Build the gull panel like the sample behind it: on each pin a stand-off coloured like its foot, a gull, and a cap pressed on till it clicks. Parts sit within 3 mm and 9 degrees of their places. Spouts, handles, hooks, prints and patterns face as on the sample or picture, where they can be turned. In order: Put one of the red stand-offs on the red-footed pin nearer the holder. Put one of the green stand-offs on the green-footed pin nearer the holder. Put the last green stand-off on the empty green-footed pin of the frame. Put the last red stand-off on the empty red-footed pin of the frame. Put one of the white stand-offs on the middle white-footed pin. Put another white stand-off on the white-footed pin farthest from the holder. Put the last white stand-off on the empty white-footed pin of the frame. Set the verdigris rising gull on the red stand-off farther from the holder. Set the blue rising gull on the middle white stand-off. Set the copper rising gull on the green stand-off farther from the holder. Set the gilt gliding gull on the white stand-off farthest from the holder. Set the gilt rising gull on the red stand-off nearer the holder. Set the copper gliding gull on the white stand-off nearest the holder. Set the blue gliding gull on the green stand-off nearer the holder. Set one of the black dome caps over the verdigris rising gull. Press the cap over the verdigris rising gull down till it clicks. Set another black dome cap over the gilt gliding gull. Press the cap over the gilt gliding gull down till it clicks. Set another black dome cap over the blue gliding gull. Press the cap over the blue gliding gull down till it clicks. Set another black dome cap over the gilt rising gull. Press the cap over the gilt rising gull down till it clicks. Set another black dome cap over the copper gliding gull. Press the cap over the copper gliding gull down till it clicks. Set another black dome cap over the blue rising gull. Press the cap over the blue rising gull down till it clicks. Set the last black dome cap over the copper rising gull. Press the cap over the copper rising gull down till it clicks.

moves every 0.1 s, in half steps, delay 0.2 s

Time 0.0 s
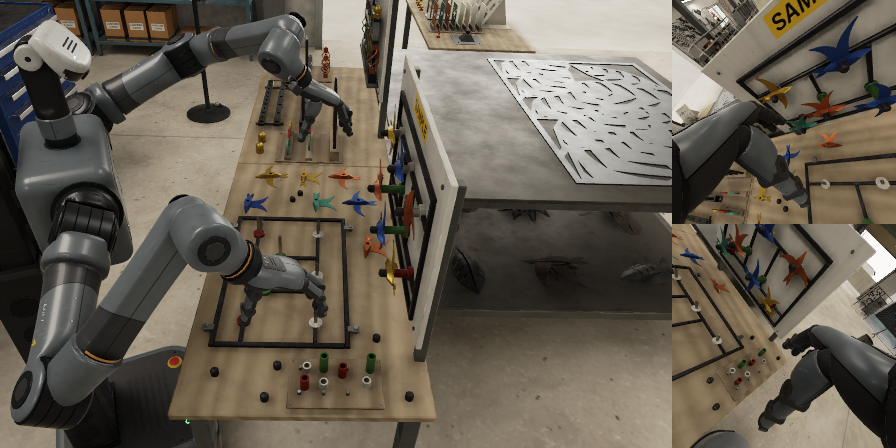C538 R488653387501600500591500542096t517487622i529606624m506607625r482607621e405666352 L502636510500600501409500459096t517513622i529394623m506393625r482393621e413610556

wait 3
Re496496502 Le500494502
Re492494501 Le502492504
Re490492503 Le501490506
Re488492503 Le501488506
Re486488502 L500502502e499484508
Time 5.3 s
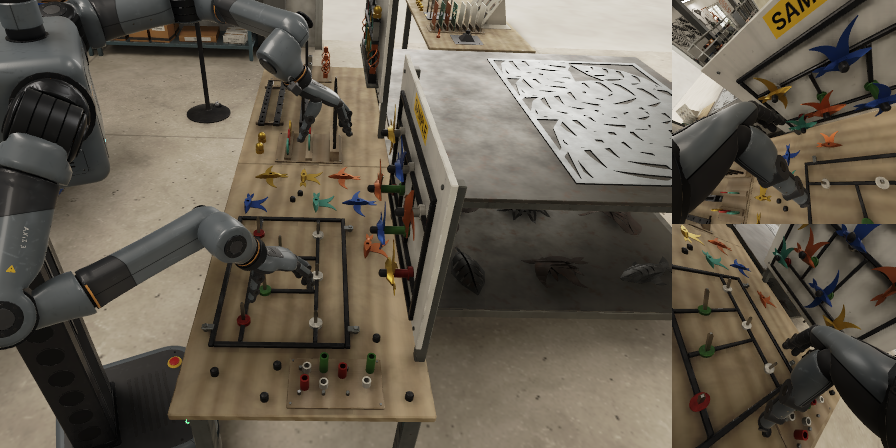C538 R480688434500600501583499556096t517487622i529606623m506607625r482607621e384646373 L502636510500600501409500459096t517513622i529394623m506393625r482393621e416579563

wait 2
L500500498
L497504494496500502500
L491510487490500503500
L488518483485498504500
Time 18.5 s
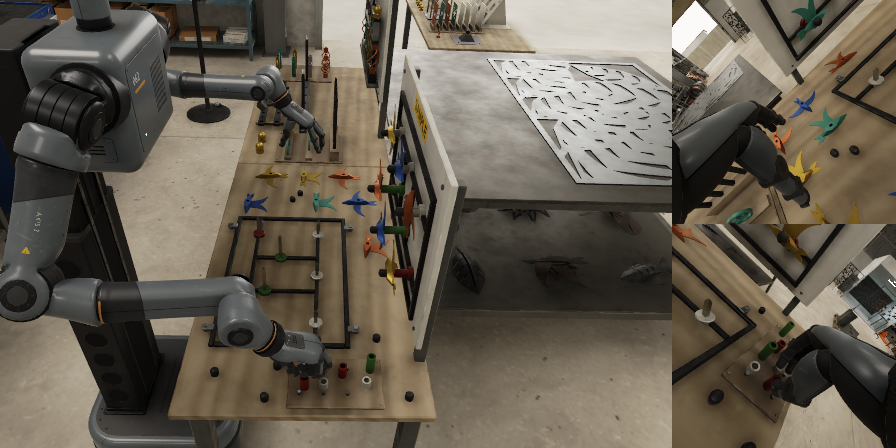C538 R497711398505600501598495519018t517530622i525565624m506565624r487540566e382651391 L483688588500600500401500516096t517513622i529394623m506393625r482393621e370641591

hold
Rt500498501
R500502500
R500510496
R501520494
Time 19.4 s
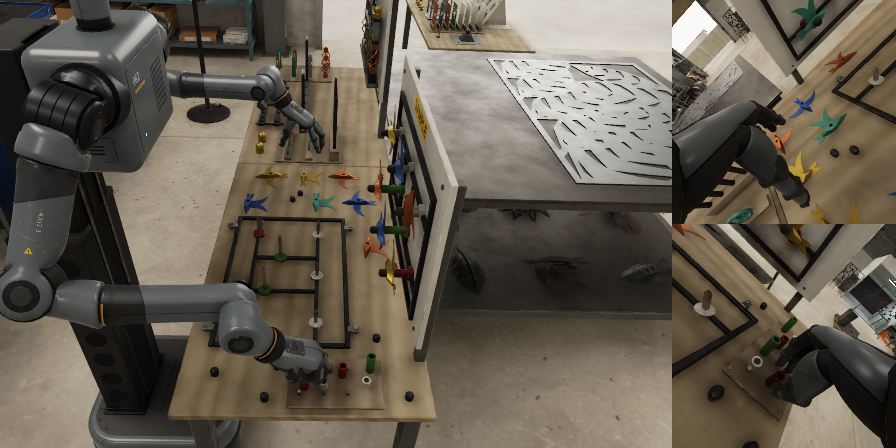C538 R497717397505600501598494519025t517526624i525568625m506568624r487540567e383652392 L483688588500600500401500516096t517513622i529394623m506393625r482393621e370641591

R500508500t500505500i500495500m500495500
Rt500505500
Rt500505500i500495500m500495500
Rt500504500i500495500m500495500
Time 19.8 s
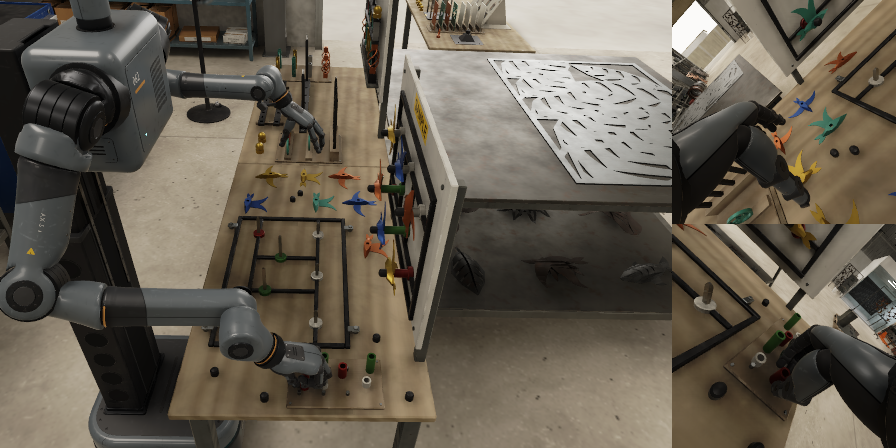C538 R497718397506600501598494519018t517530624i525564625m506564624r487540567e384652392 L483688588500600500401500516096t517513622i529394623m506393625r482393621e370641591

Rt500504500i500495500m500495500
Rt500499500i500500499m500495500
Rt500503499i500498499m500500499
Rt501507498i500496499m500499499r500500499
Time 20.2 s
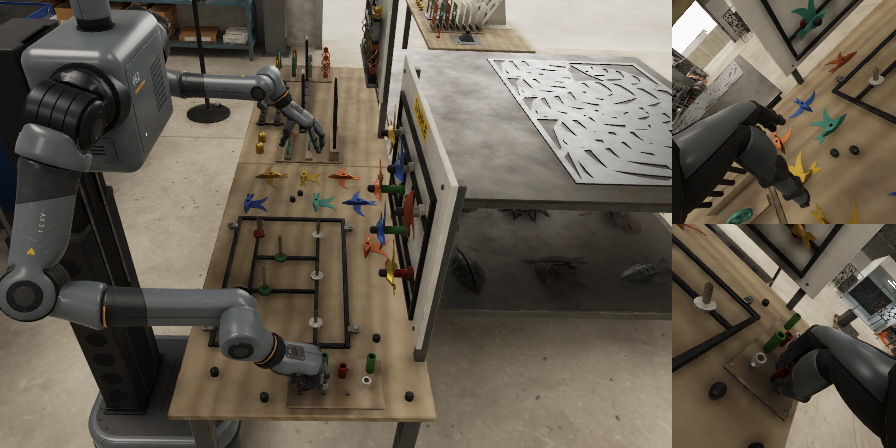C538 R497718397506600501598494519013t516531624i525561625m506559625r487540567e384652392 L483688588500600500401500516096t517513622i529394623m506393625r482393621e370641591

Rt501510497i500495499r500500497
Rm500497499
Rr500500497
Rr500500497
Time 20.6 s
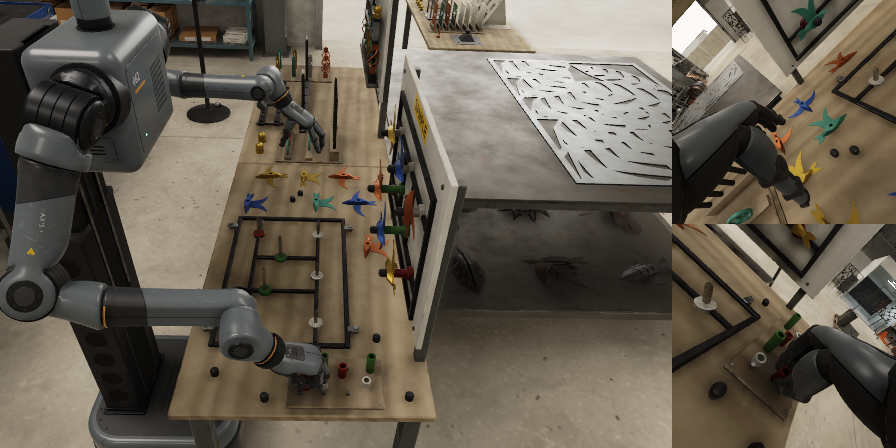C538 R497718397506600501598494519010t516533623i525561625m506560624r487540564e384652392 L483688588500600500401500516096t517513622i529394623m506393625r482393621e370641591

R500498500i500494498r500500497
R498486502r500500497
R493470505t502508498r500500497
R475460525
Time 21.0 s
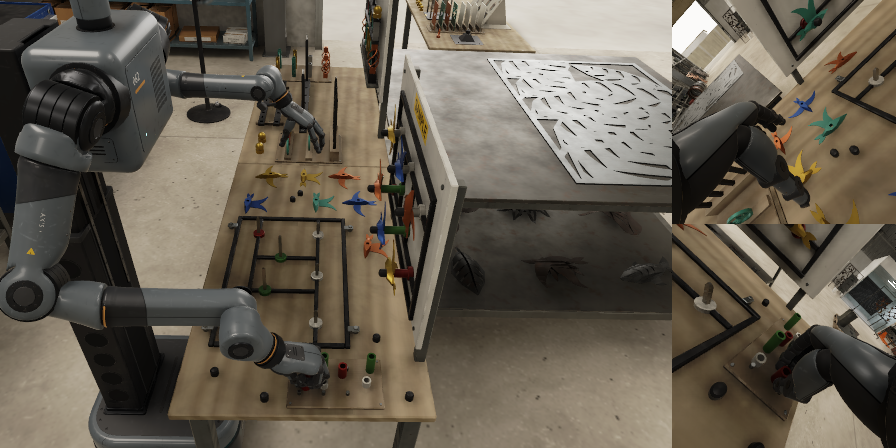C538 R497716397506600501598494519010t516533623i525560625m506559624r487540560e383652392 L484688588500600500401500516096t517513622i529394623m506393625r482393621e370641591

R456456550m500497499r500501498
R440456568t502509498r500501498
R434456575t502510497m500496498
R429462579r500501499
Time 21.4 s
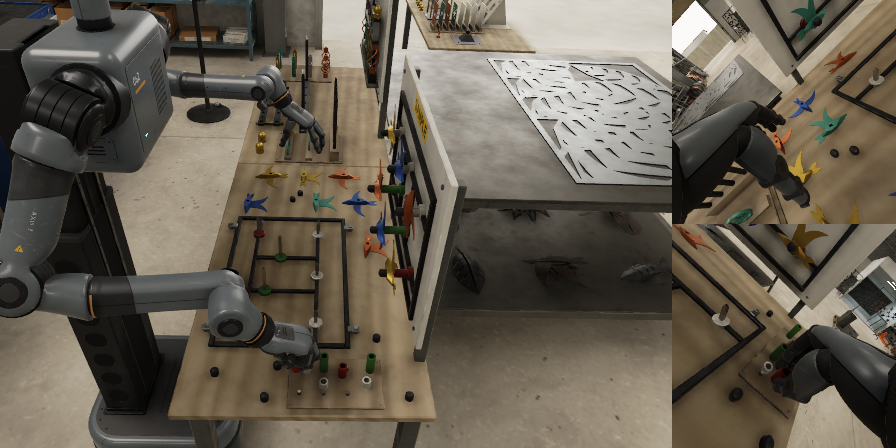C538 R487707409506600501598493519010t517533623i525560625m506559624r487541558e373651395 L483688588500600500401500516096t517513622i529394623m506393625r482393621e370641591

R429466581500500502500
R429474581i499493498r500501499
R429480583
R431492579
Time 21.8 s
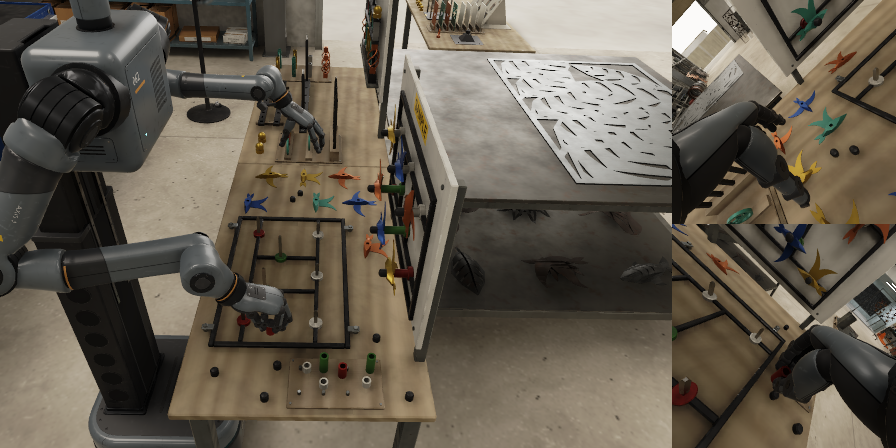C538 R473701424506600501598494519010t517533623i525560625m506558624r487542557e359649406 L483688588500600500401500516096t517513622i529394623m506393625r482393621e370641591

R438502574
R454508553
R472506533
R486506515
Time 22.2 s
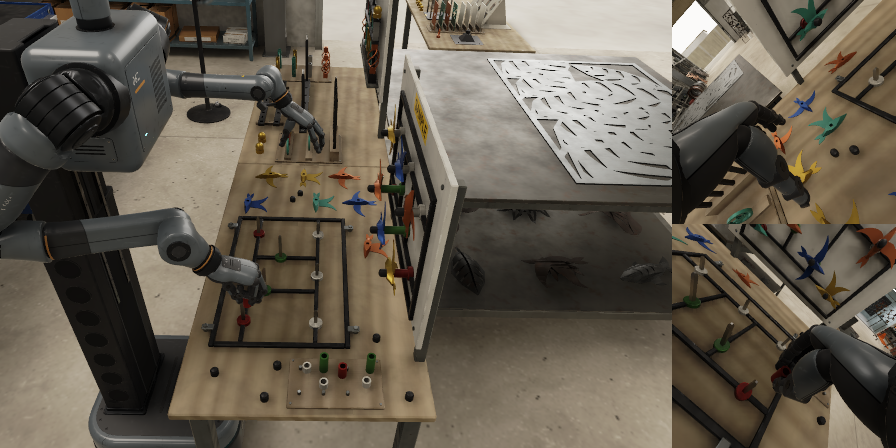C538 R460700439506600501598494519010t517533623i525560625m506558624r486543556e347644417 L483688588500600500401500516096t517513622i529394623m506393625r482393621e370641591

hold
hold
hold
hold
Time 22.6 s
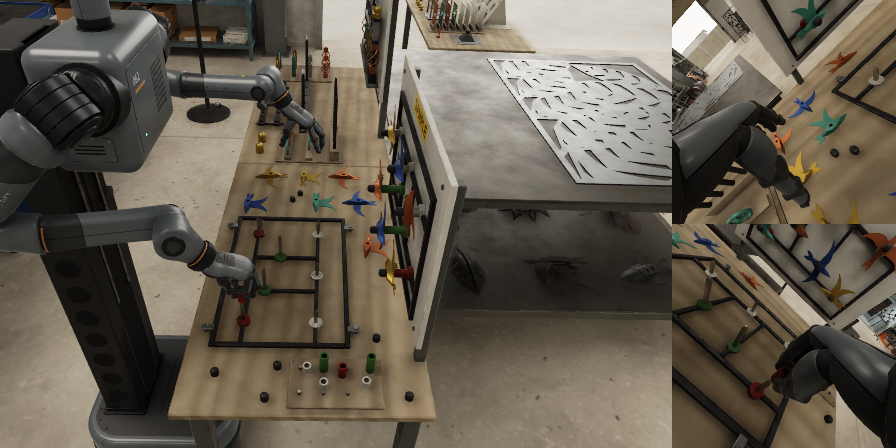C538 R458701441506600501598494519010t517533623i525560625m506558624r486543556e345643419 L483688588500600500401500516096t517513622i529394623m506393625r482393621e370641591

R498506500506500499500
R496512500510500499500
R496516500508500499500
R498520500
R500528500
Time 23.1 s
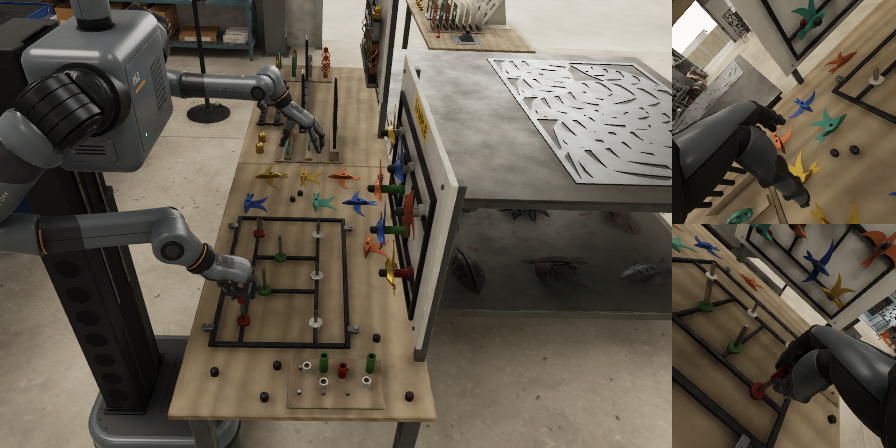C538 R458703441506600506598493519010t517533623i525560625m506558624r486543556e345642417 L483688588500600500401500516096t517513622i529394623m506393625r482393621e370641591

R500534500
R500542500
R500548500t500507498i500495498m500498499
R500544500t500502500i500498500m500499500
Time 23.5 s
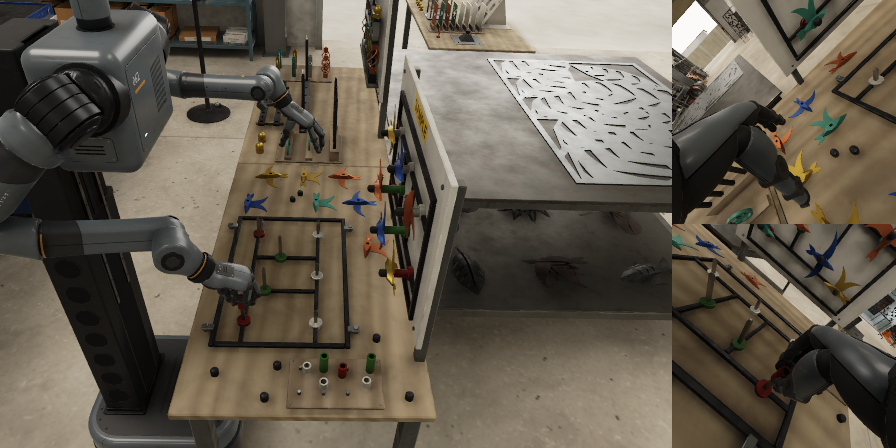C538 R458711442506600507598492519010t517533623i525560625m506558624r486543556e346643418 L483688588500600500401500516096t517513622i529394623m506393625r482393621e370641591

R500532500t500499500i500501500m500501500
R500518500i500501500m500501500
R500508500t501498500i500502500m500502500
Rt500498500i500503500m500503500
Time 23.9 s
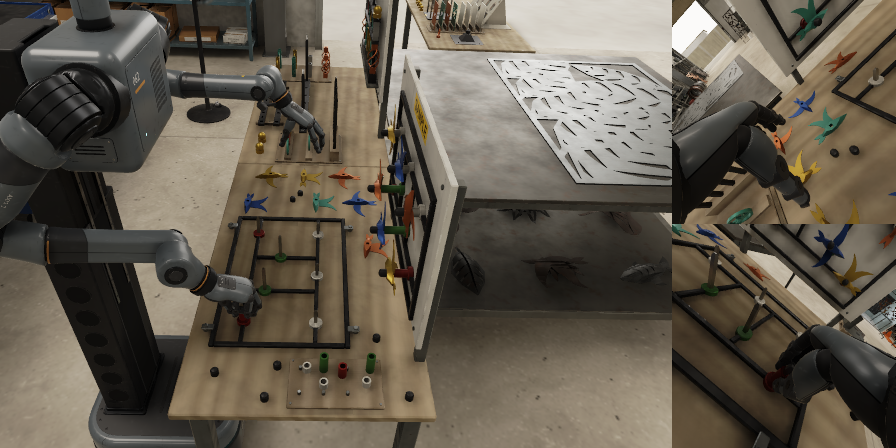C538 R458718442506600507598492519012t516532624i525561625m506559624r486543556e348645419 L483688588500600500401500516096t517513622i529394623m506393625r482393621e370641591

Rt500494500i501507500m500507500r500499502
Rt500495500m500507500r500499505
Ri500504500r500497506
R500496500i500501500r500498506
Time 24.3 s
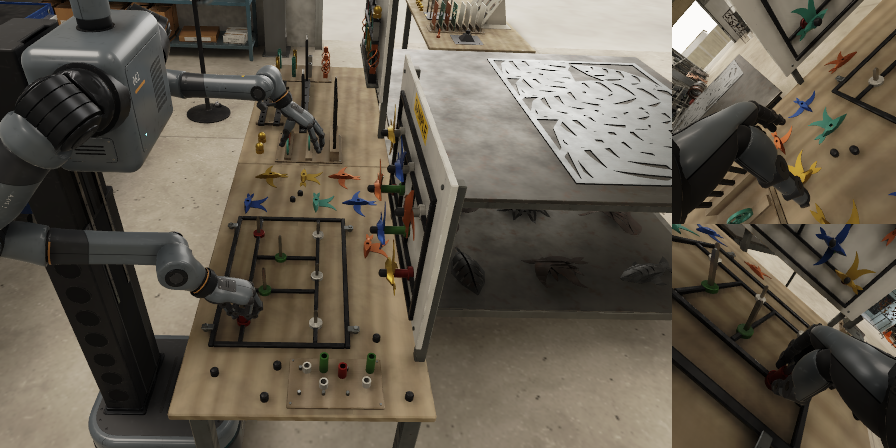C538 R458718441507600507598492519021t517528623i525566625m506564624r487542557e348645419 L483688588500600500401500516096t517513622i529394623m506393625r482393621e370641591

R500484500r500499505
R500466500r500500504
R498448500e488488499
R504440496500498500500e493490491
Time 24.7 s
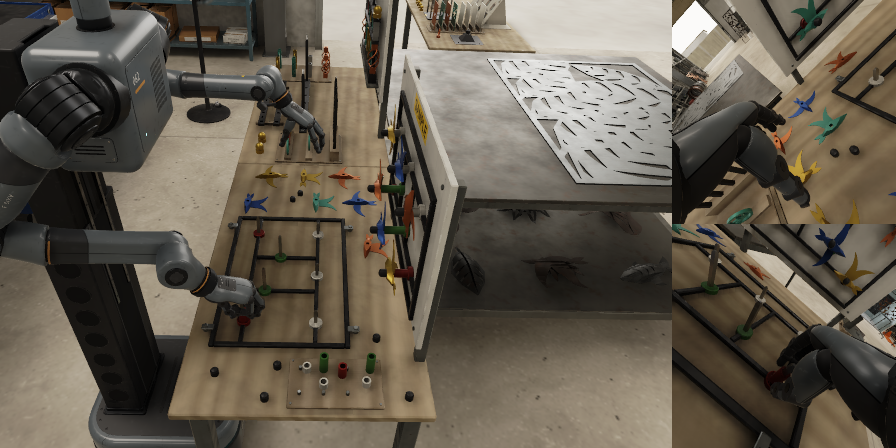C538 R458714442507600507598492519026t517526623i525568625m506568624r487540565e347644419 L483688588500600500401500516096t517513622i529394623m506393625r482393621e370641591

R530448481500490500500
R556464462498482500500
R578480446498476500500
R589490439498472500500
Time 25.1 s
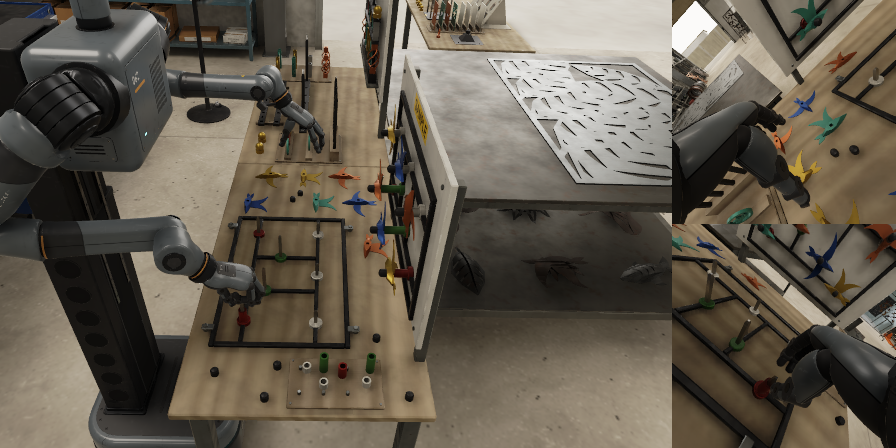C538 R463704438506600506596492526026t517525623i525568625m506568624r487540566e352645409 L483688588500600500401500516096t517513622i529394623m506393625r482393621e370641591

R593496438498472500500
R593502438498472500500
R593506440498472500500e611480423
R591510439498472500500e607476441
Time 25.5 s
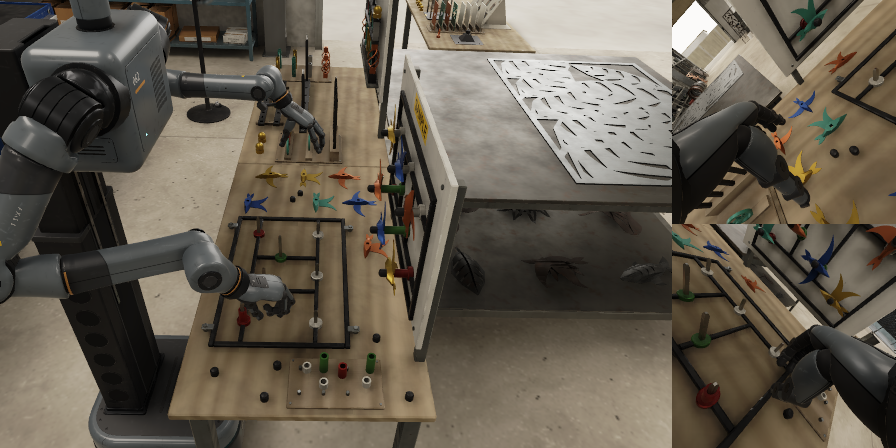C538 R481703426505600505590493543026t517525623i525568625m506568624r487540566e375645386 L484688588500600500401500516096t517513622i529394623m506393625r482393621e370641591

R587512441498472498500e601476455
R578512446498476498500
R556510462498482500500
R534506480500488500500
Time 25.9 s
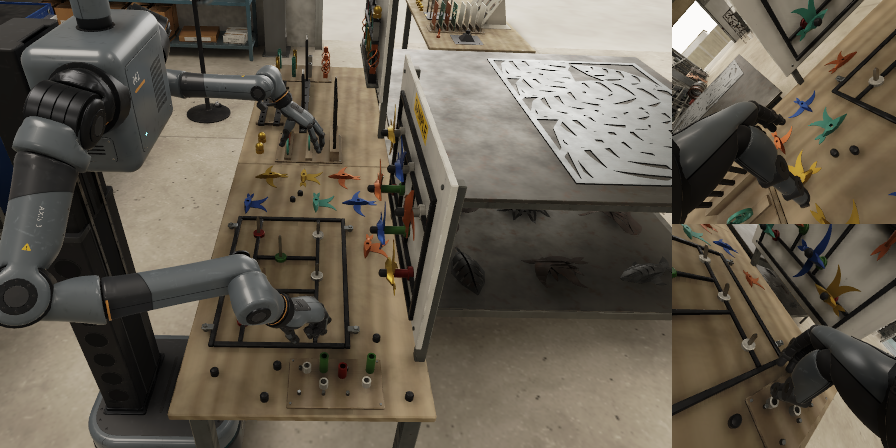C538 R500705412504600504579494561026t517525623i525568625m506568624r487540566e397640376 L484688588500600500401500516096t517513622i529394623m506393625r482393621e370641591

R515504492
hold
hold
hold
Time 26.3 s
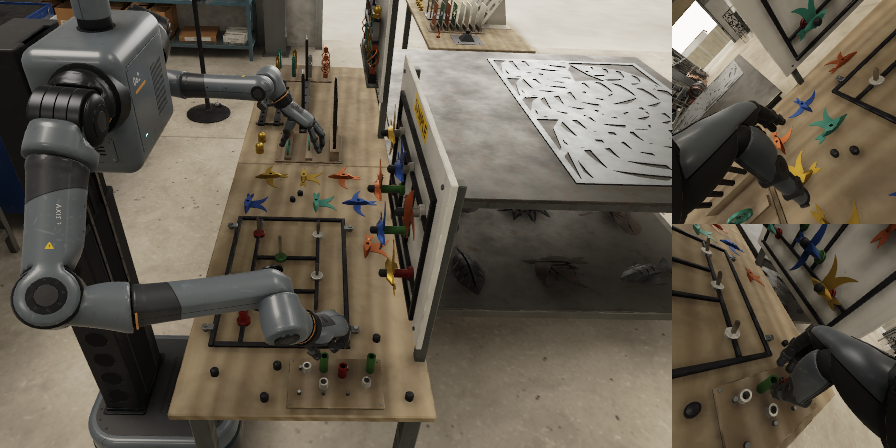C538 R507706407504600504575494566026t517525623i525568625m506568624r487540566e403639375 L483688588500600500401500516096t517513622i529394623m506393625r482393621e370641591

hold
R498512502498502500500
R496524502
R496530502
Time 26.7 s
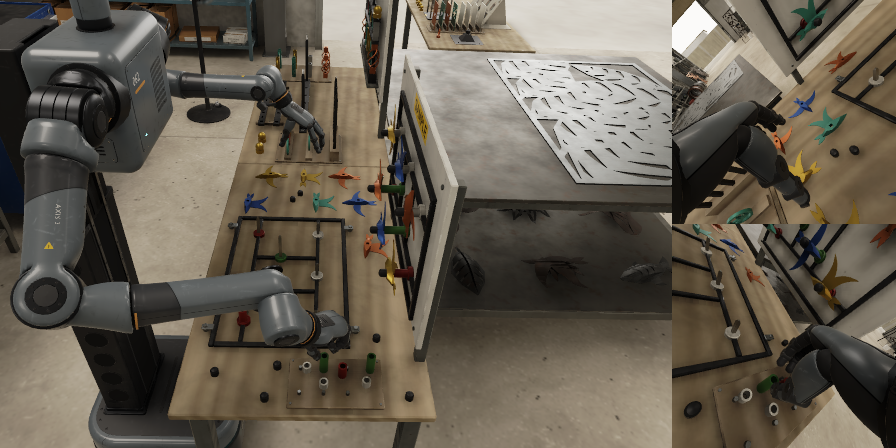C538 R507707408504600504575495566026t517525623i525568625m506568624r487540566e402640376 L484688588500600500401500516096t517513622i529394623m506393625r482393621e370641591

R500530500
R500526498
R500516500t500503500i500496499m500498500
R500508500t500505500i499494499m500496500
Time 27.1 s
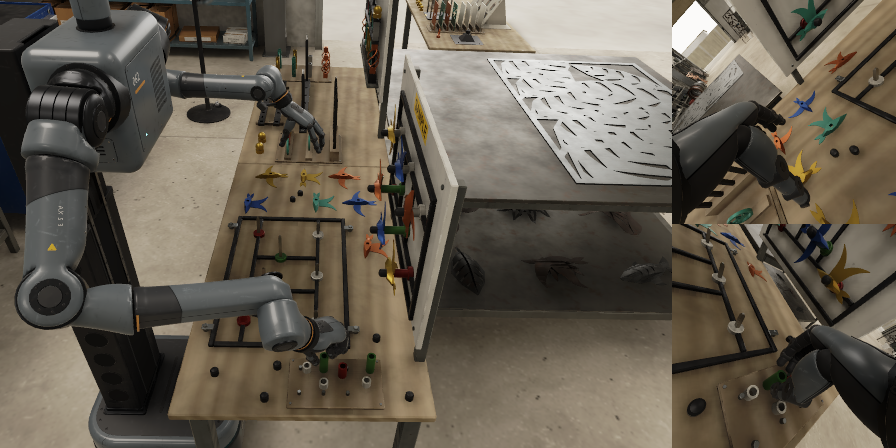C538 R506713408504600503575495565026t517525623i525568625m506568624r487540566e403642378 L483688588500600500401500516096t517513622i529394623m506393625r482393621e370641591

Ri500495500
Rt500504500i500497500m500496500
R500500500t500504500i500496500m500496500
Rt500504500i500496500m500496500
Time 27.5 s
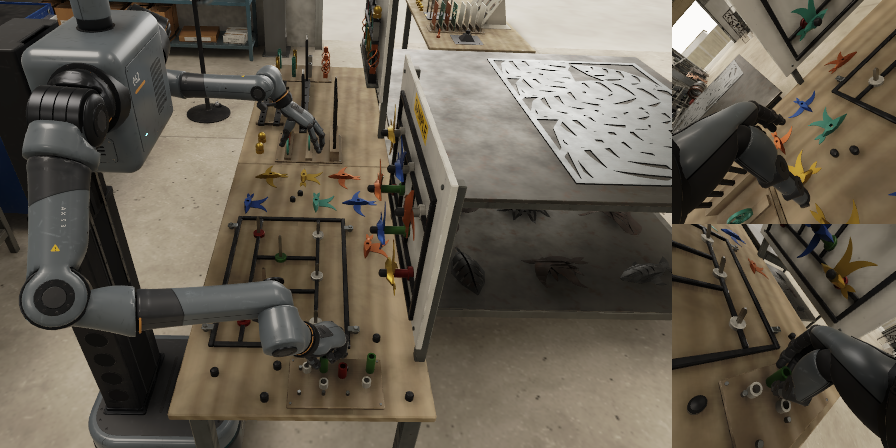C538 R506715408504600503575495565017t517530623i525563624m506564624r487540566e403642378 L483688588500600500401500516096t517513622i529394623m506393625r482393621e370641591

Rt500504500i500496500m500496500
Rt500501500i500501500m500501500
Rt501504498i500499499m500499499
Rt501509497i500497498m500497498r500501498
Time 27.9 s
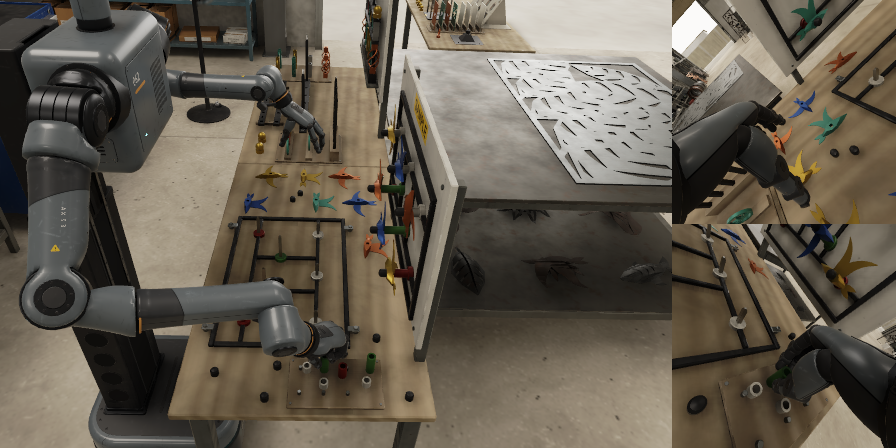C538 R506715408504600503575495565013t517532624i525561625m506561625r487540566e403642378 L483688588500600500401500516096t517513622i529394623m506393625r482393621e370641591

Rt501510497i500494498m500495498r500500497
hold
Rr500500497
R500498500r500500497
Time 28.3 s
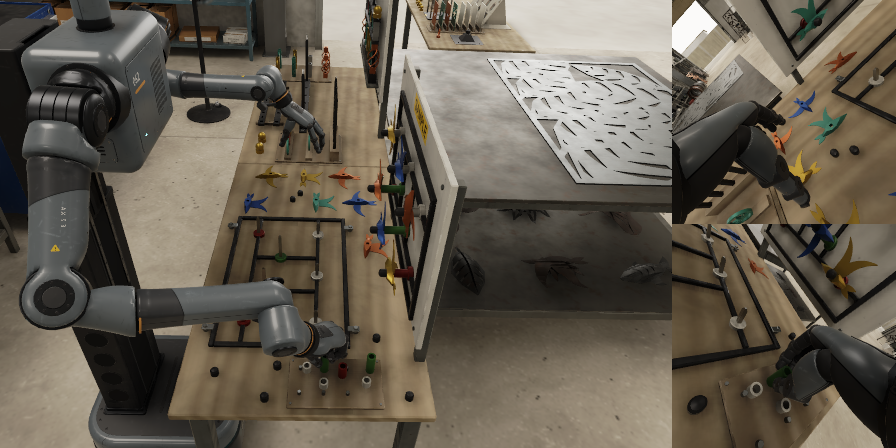C538 R506715408504600503575495565010t517534623i525561624m506561624r487540564e403642378 L483688588500600500401500516096t517513622i529394623m506393625r482393621e370641591

R500486500
R500472502500502500500r500500497
R491464513500506500500
R479462530500510500500
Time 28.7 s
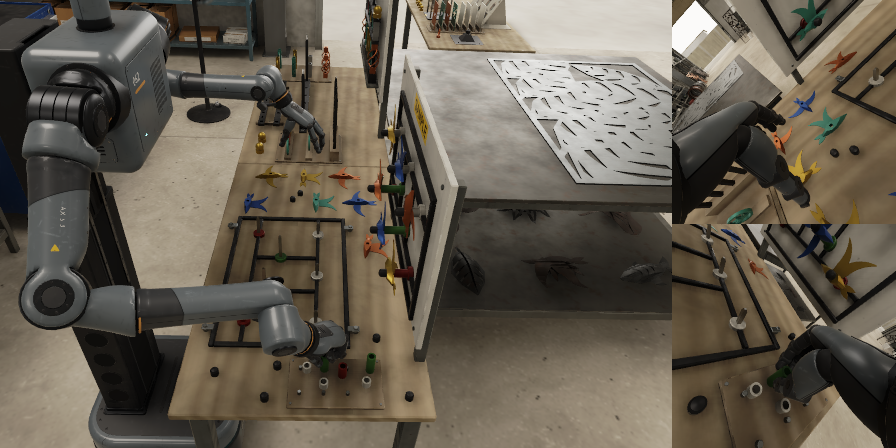C538 R506713408504600503576495565010t516534623i525560624m506560624r487540561e403641377 L484688588500600500401500516096t517513622i529394623m506393625r482393621e370641591

R464460552500518500500r500501498
R452462569500524502500
R447464579500526502500e435538545
R447464583500528500500r500501499
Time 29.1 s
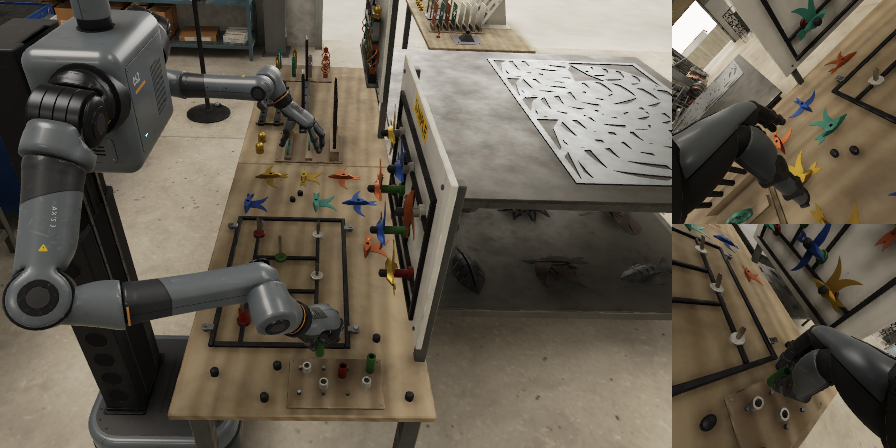C538 R499704418504600503583495555010t516534623i525560624m506560624r487541558e393643379 L483688588500600500401500516096t517513622i529394623m506393625r482393621e370641591

R447466583498530500500
R447468581498528500500
R447470581500528500500
R445474583500528500500
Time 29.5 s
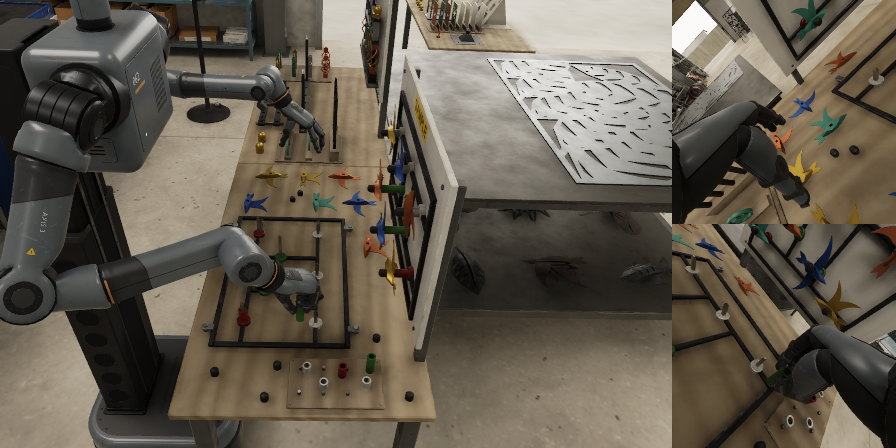C538 R487696436505600501593495537010t516534623i525560624m506560624r487542557e380652393 L483688588500600500401500516096t517513622i529394623m506393625r482393621e370641591

R445482585500530500500
R445490585498530502500
R449498579498528502500
R454506572500524500500
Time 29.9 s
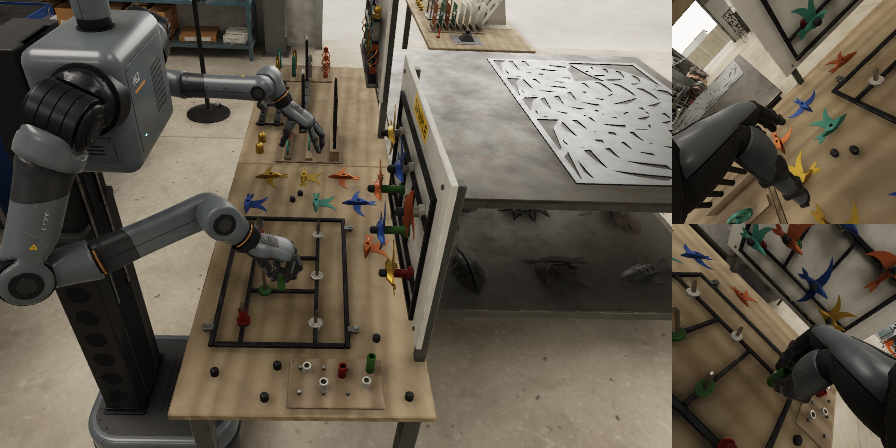C538 R477692452505600501598495518010t516534623i525560624m506560624r487542557e369657412 L483688588500600500401500516096t517513622i529394623m506393625r482393621e370641591

R466508553500516500500e475496542
R481506530500510500500e493498513
R493504511
R498502502
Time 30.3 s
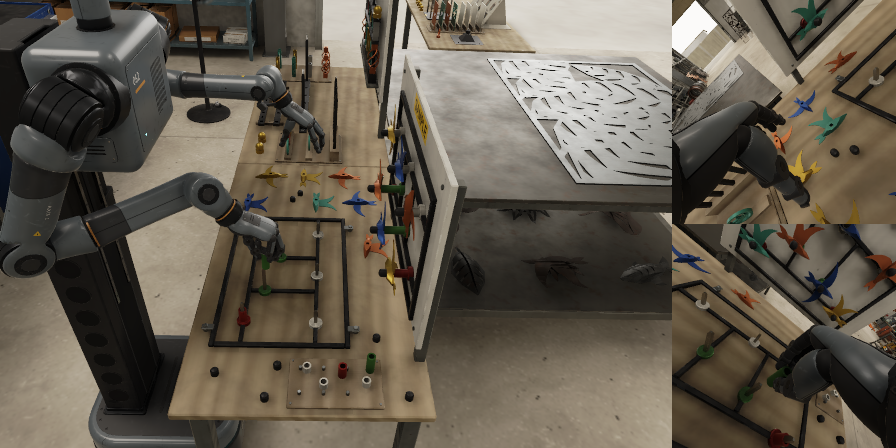C538 R468693466505600500600495502010t516534623i525560624m506560624r487542557e363656422 L483688588500600500401500516096t517513622i529394623m506393625r482393621e370641591

hold
R500500500
hold
hold
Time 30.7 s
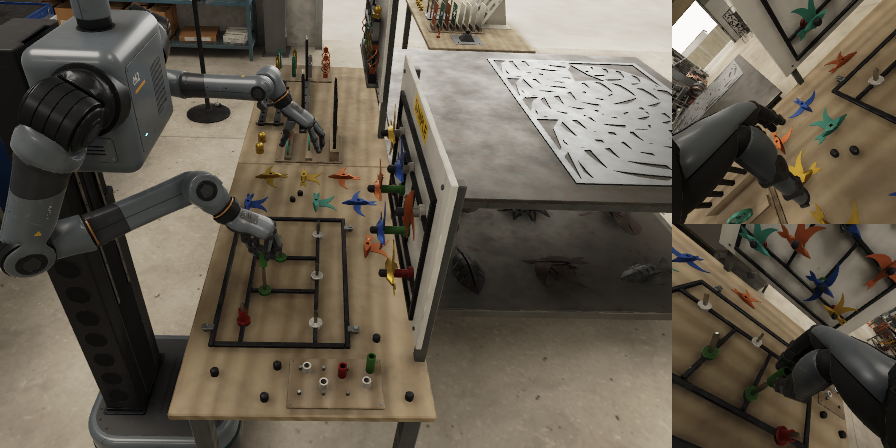C538 R467693467505600500600495501010t516534623i525560624m506560624r487542557e363656422 L483688588500600500401500516096t517513622i529394623m506393625r482393621e370641591

R498508500500500498500
R496514502
R496516502500500498500
R498518500
